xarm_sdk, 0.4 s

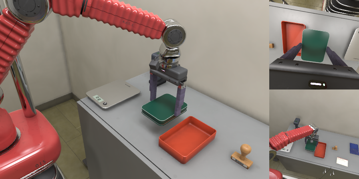R 380 527 104, 0 -1 -100, -100 0 0, 112. Camera 812 1 591, -64 56 -53, 66 76 0
arm.set_servo_cartesian([380.1, 527.2, 103.8, -180.0, -0.4, -90.0])
arm.set_gripper_position(741)

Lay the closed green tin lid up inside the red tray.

arm.set_servo_cartesian([475.7, 527.7, 98.2, -179.6, -0.3, -90.0])
arm.set_gripper_position(674)
